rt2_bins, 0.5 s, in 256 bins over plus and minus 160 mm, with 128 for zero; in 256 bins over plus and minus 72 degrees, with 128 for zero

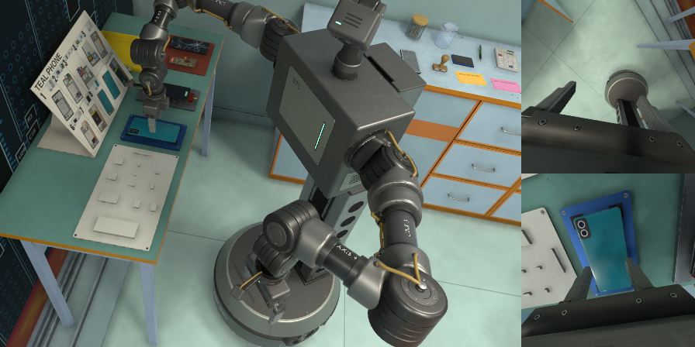R 391 -428 859, 0 0 -100, -57 -82 0, 60. L 408 334 1039, 0 0 -100, 0 -100 0, 110. Base. Camera 738 650 2011, -39 -50 -77, -88 46 15

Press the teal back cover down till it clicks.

0 104 145 170 128 128 128 0 128 128 128 128 128 128 0 128 128 128
